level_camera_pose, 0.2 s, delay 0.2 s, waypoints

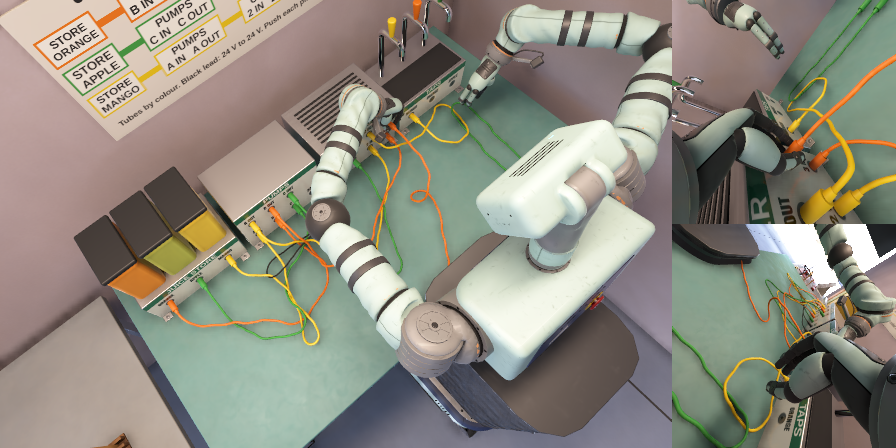R 252 956 736, -8 99 8, -78 -1 -63, 19, tips 13 23 104, 18 55 105, 3 56 105. L 40 988 700, -5 99 9, -78 2 -63, 13, tips 20 -26 104, 18 -53 105, 2 -51 103. Base. Camera 1104, -10 92 39, 99 10 0
R563739434492599508422499437019t500500500i500500500m500500500 L510747425495599509422502437013t500500500i500500500m500500500 B500500500

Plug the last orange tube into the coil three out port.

R563739434492599508423499437021i500501500 L513747422495599509423501437023t493504500i500496500m502493502 B501500500
